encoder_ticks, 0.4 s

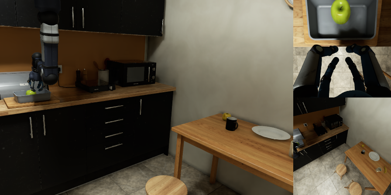R joints 6 -1 119 0 -96 135, 376 -40 1047, 38 -4 -92, -72 -64 -27, 33, tips 0 -25 146, 24 0 146, 0 24 146, -25 0 146. Torso joints 593. Base. Camera -1311 548 1431, 67 -70 -25, -71 -70 5
2117,2041,3406,2049,955,3582,33,0,-25,146,24,0,146,0,24,146,-25,0,146,593,0,0,2048

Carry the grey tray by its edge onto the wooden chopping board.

2119,1953,3548,2043,904,3588,33,0,-24,146,25,1,146,0,24,146,-25,0,146,593,0,0,2048
